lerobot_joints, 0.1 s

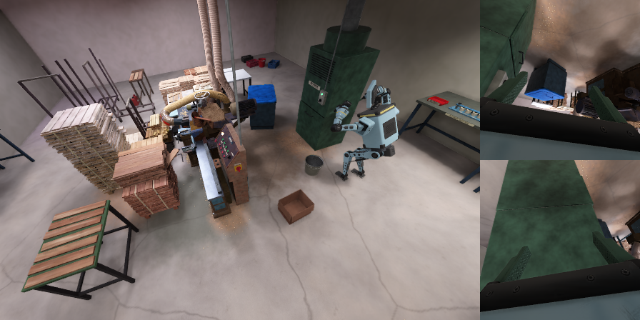R joints 148 50 -66 133 93 -107 82, 418 -201 348, 61 -1 -79, 0 100 -1, 110. L joints 128 71 -44 130 -89 107 -125, 427 339 351, 61 -1 -79, 0 100 -1, 110. Torso joints 317. Base. Camera -764 2351 1660, 63 -31 -71, -51 -86 -8
{"right_j1.pos": 147.6, "right_j2.pos": 49.6, "right_j3.pos": -65.7, "right_j4.pos": 132.9, "right_j5.pos": 93.2, "right_j6.pos": -106.6, "right_j7.pos": 81.8, "right_grip.pos": 100, "left_j1.pos": 127.5, "left_j2.pos": 71.0, "left_j3.pos": -43.7, "left_j4.pos": 129.7, "left_j5.pos": -88.6, "left_j6.pos": 107.3, "left_j7.pos": -125.3, "left_grip.pos": 100, "t1.pos": 317.4, "forward.pos": 0.0, "left.pos": 0.0, "turn_left.pos": 0.0}

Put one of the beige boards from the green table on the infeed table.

{"right_j1.pos": 147.4, "right_j2.pos": 49.7, "right_j3.pos": -65.8, "right_j4.pos": 132.8, "right_j5.pos": 93.0, "right_j6.pos": -106.5, "right_j7.pos": 81.6, "right_grip.pos": 100, "left_j1.pos": 127.5, "left_j2.pos": 70.8, "left_j3.pos": -43.8, "left_j4.pos": 129.5, "left_j5.pos": -88.9, "left_j6.pos": 107.4, "left_j7.pos": -125.3, "left_grip.pos": 100, "t1.pos": 317.4, "forward.pos": -46.7, "left.pos": -20.7, "turn_left.pos": 6.4}
